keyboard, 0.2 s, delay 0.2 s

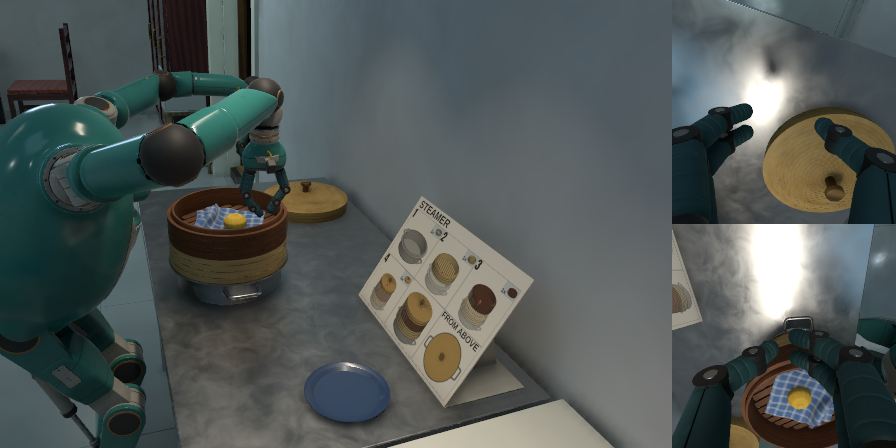R -126 469 1081, 0 100 0, -94 0 -35, 9, tips 0 -14 145, 12 12 146, -12 13 147. L -257 613 1879, -1 100 1, 82 1 57, 59, tips 0 38 145, 12 -37 146, -12 -38 147. Base. Camera 764, 2 42 91, 100 -6 0

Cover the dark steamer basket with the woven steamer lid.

R> x1 B -2 17 -3.3
